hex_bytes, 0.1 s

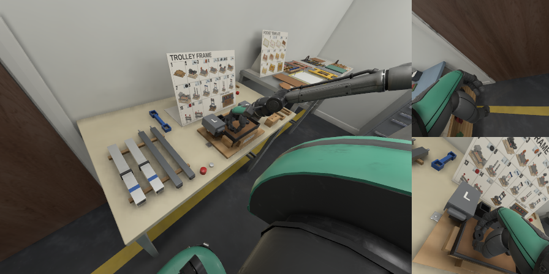R 182 370 453, 0 100 0, -56 0 83, 18, tips 16 31 124, 24 63 125, 6 64 124, -10 43 56, -22 42 51. L -565 270 -199, 0 100 0, 92 0 -38, 31, tips 15 -24 125, 24 -70 125, 6 -70 125, -10 -40 66, -21 -39 60. Base. Head -42 34. Camera 1199, 11 69 71, 99 -16 0

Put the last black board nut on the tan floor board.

8127FE80E7FC8048B4F828038177FF7F67EC7FE800800800800800800800800800800800800800800800ADC800800800800800800800800800800800800800800800800800800800800
